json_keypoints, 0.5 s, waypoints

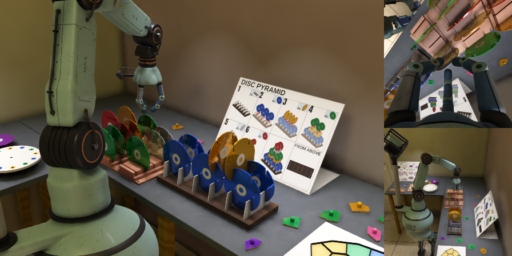R 257 -333 198, 3 2 -100, 54 -84 -1, 19, tips 0 -18 147, 15 9 146, -15 9 146. Base. Camera -989 232 687, 79 -47 -38, -51 -86 1
{"arm": {"points": [254.2, -335.6, 317.7, 246.8, -316.1, 197.9, 268.1, -349.3, 197.7], "thumb": [0.0, -17.7, 146.7], "index": [15.4, 9.0, 146.3], "middle": [-15.3, 8.9, 146.3]}, "base": [0.0, 0.0, 0.000]}

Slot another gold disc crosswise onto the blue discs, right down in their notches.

{"arm": {"points": [338.6, -313.0, 276.3, 340.7, -291.1, 156.7, 350.5, -329.6, 156.4], "thumb": [0.0, -17.8, 146.7], "index": [14.8, 8.8, 146.2], "middle": [-15.2, 9.3, 146.4]}}
